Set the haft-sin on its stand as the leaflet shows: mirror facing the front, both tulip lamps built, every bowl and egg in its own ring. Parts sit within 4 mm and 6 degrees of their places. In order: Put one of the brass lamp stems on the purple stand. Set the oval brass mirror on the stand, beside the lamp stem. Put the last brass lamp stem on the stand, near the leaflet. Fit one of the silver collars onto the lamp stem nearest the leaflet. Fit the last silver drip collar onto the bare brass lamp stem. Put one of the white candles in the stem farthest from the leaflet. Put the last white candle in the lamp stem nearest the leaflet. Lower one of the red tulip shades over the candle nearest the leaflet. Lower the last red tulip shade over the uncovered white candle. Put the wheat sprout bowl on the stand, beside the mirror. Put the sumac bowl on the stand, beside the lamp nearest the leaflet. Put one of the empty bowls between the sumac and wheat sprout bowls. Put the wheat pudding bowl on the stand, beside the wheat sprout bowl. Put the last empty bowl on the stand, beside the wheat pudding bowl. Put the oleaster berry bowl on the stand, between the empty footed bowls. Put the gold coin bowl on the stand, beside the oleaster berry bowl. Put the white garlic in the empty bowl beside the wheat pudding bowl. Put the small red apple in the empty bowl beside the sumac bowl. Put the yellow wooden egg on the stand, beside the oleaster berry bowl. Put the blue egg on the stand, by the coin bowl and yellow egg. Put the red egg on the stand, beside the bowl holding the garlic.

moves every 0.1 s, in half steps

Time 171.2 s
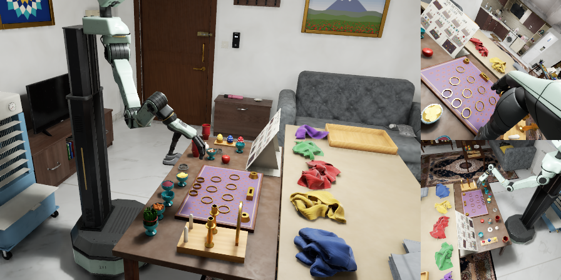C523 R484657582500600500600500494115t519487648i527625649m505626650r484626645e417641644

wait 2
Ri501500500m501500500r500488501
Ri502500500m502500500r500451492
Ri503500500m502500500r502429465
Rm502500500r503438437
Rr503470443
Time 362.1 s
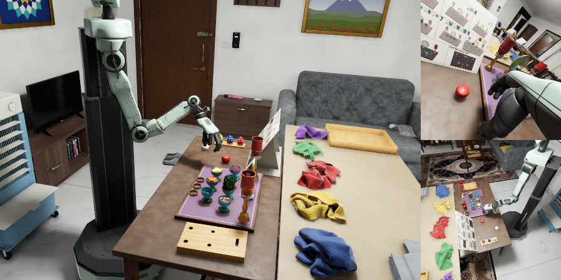C523 R513688674501600499571499430072t520511649i531602650m509601650r487549580e415670671

R484506605502476500500
R484506607502476502500
R486506607502476502500
R486508607502476500500
R487514603502476500500
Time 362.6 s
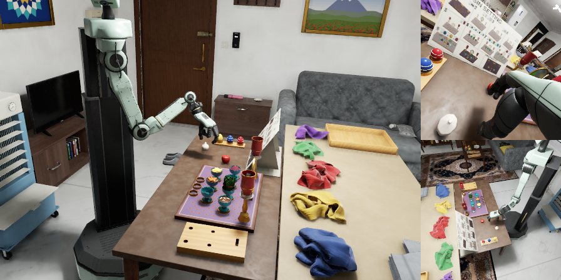C523 R509690704501600499585499448072t520511649i531602650m509601650r487549580e413670678

R487518595502478500500
R490522571502484500500
R494526544502490500500
R498518518
R500504504502498500500
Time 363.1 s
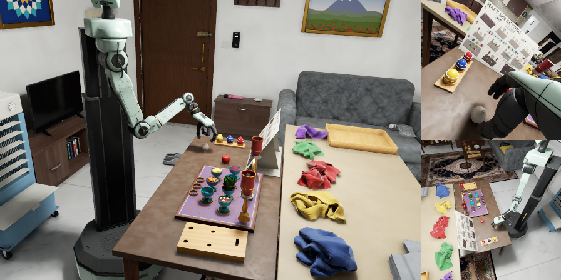C523 R507695721501600499591499459072t520511649i531602650m509601650r487549580e413669681

hold
R500500500
R500502500t500501500i500499500m500498500
R500512500t500504500i500496500m500495500
R500524500m500495500
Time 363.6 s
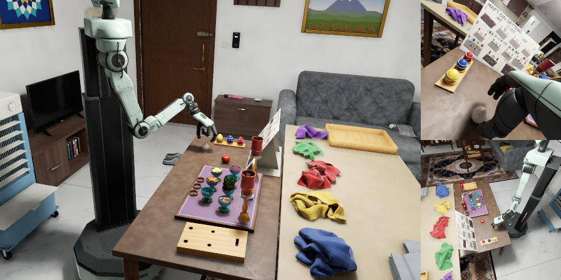C523 R507696721500600500592500460069t520511649i531600650m508600650r487549580e412669681

R500538500i500495500m500495500
R500546500t499504500i500496500
R498542498
R498530498t500503499m500497499r500500499
R500516500t500499500m500500499r500499500
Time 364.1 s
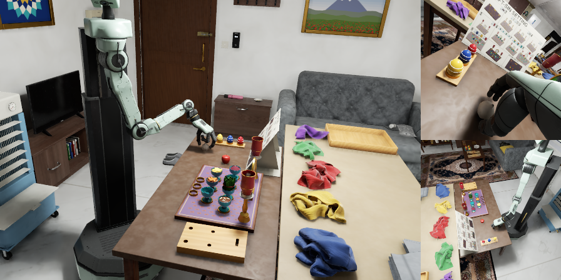C523 R507707721500600500592500460058t519517649i531595650m508594650r487549580e410670679

Rt500501500r500499500
Rm500501500r500500501
hold
Rt500502500i500498500m500499501
Rt500505500i500495500m500496501
Ri500495500m500495500
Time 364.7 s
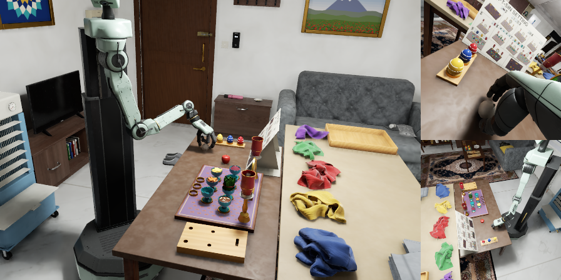C523 R507707721500600500592499460053t520520649i531592650m508592650r487548580e410670679

Rt500505500i500494500m500494500
R500500500500500502500t500504500i500494500m500494500
Rt500504500i500494500m500495500
Rt500504500i500494500m500494500
Rt500505500i500494500m500494500
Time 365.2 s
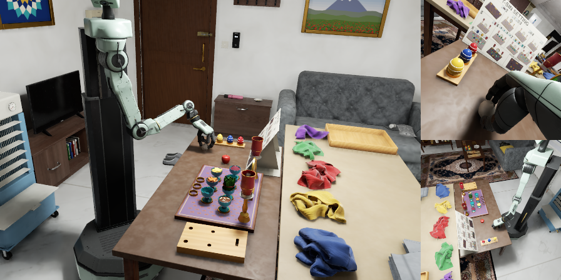C523 R507707721500600500592500460038t520526649i531583650m508584650r487548580e410670679

Rt500505500i500494500m500495500
Rt500505500i500494500m500494500
Rt500503499i499498499m500498499r500500499
Rt500508498i499496498m500497498r500500497
R498500500t501514497i499495498m499495498r500500496
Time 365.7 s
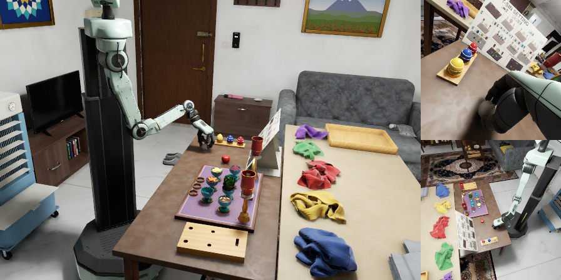C523 R507707721500600500592500460033t519528649i531580650m508580650r487548578e410670679

Rt501514497i499494499m499495498
Rt501514497i499493499m500494498r500500496
Rm500493498
Rr500500497
Rr500501497
